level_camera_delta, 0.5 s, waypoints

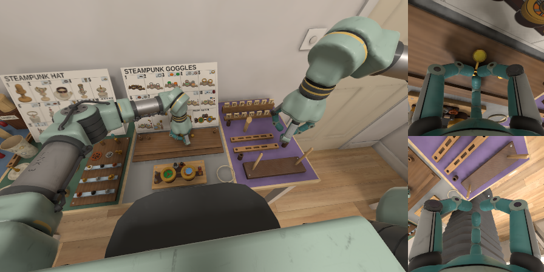R 242 351 280, 0 100 0, 50 0 -86, 17, tips 0 -17 132, 14 8 133, -14 9 133. L -98 577 425, 0 100 0, 53 0 85, 7, tips 0 11 131, 11 -6 132, -10 -5 132. Base. Head -8 52. Camera 1386, 0 79 61, 100 0 0

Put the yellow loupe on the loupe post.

R500500500500500500499t500500500i500500500m500500500 L505412488499473500493t500493495i490506493m509505493 B500500500
